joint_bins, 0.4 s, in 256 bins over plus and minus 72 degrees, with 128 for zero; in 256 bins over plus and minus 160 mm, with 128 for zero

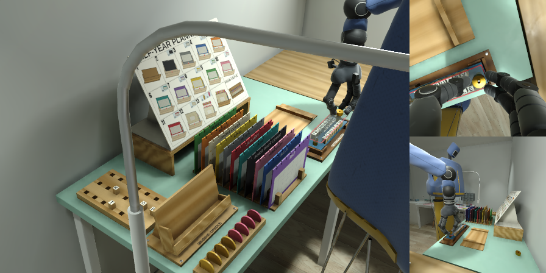R joints 98 60 -123 117 -65 -8 -120, 608 -393 76, 0 1 -100, -9 -100 -1, 27, tips 0 -26 176, 15 24 178, -15 24 178. Torso joints 811. Base. Camera -278 716 856, 71 -44 -56, -53 -85 0

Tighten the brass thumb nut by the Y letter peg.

128 127 125 128 130 127 77 27 128 132 128 128 123 128 128 123 128 131 128 128 128
